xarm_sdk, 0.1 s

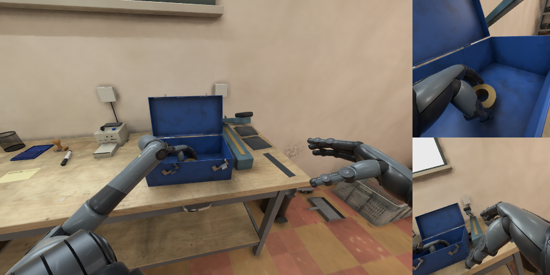R 487 -13 1138, 1 88 -47, 95 14 27, 96, tips 17 -13 122, 29 106 123, 6 107 125, -18 107 121. L 508 418 909, 20 -41 -89, -97 -23 -11, 65, tips 17 -5 124, 27 -87 125, 6 -88 125, -16 -82 121. Camera 124 52 1349, 71 50 -49, 58 -82 0
right.set_servo_cartesian([486.6, -13.0, 1138.1, 149.5, -57.2, 124.5])
right.set_gripper_position(850)
right.move_thumb(16.8, -12.7, 121.9)
right.move_index(29.1, 106.0, 123.5)
right.move_middle(5.6, 107.0, 124.6)
right.move_ring(-18.0, 106.8, 121.1)
left.set_servo_cartesian([507.6, 417.8, 909.0, -172.8, -26.5, -79.6])
left.set_gripper_position(580)
left.move_thumb(16.8, -5.3, 123.6)
left.move_index(27.2, -86.5, 124.7)
left.move_middle(5.6, -87.9, 124.6)
left.move_ring(-15.7, -82.1, 121.4)

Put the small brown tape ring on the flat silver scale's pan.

right.set_servo_cartesian([486.8, -12.9, 1137.9, 149.5, -57.2, 124.5])
left.set_servo_cartesian([506.6, 417.7, 914.3, -172.8, -26.7, -79.7])
left.set_gripper_position(447)
left.move_thumb(17.5, -18.7, 123.7)
left.move_index(26.2, -78.5, 124.7)
left.move_middle(5.6, -82.0, 124.6)
left.move_ring(-15.7, -80.2, 121.3)
